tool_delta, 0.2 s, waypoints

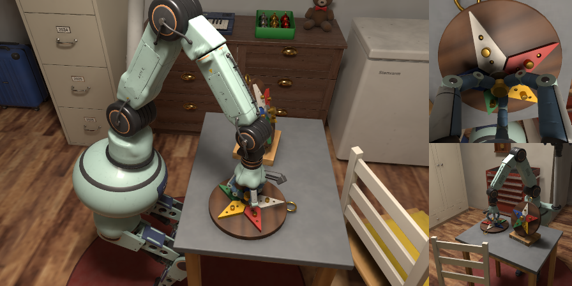R 102 784 678, 1 100 0, -79 0 -61, 21, tips 0 -19 130, 17 5 131, -14 14 130. Base. Camera 828, 0 64 77, 100 0 0

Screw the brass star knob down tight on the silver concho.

R497499497499499490514t500491502i508505501m492503500 B500500500
